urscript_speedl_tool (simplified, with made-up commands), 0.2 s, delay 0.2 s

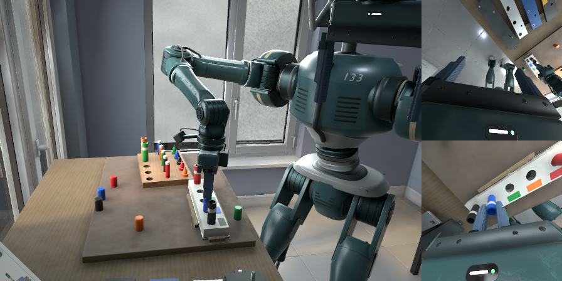R 11 401 741, -1 100 -1, 13 1 99, 20. L 206 86 417, 0 100 0, -71 0 70, 110. Base. Camera 509, 1 34 94, 100 -4 0

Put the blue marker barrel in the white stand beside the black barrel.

right: speedl(in_tool([0.000, -0.001, 0.006, 0.00, 0.00, 0.06]), a=5)
right: rq_move(223)
left: speedl(in_tool([0.000, 0.000, 0.000, 0.00, 0.00, 0.00]), a=5)
left: rq_move(0)
set_base([0.000, 0.000, 0.00])
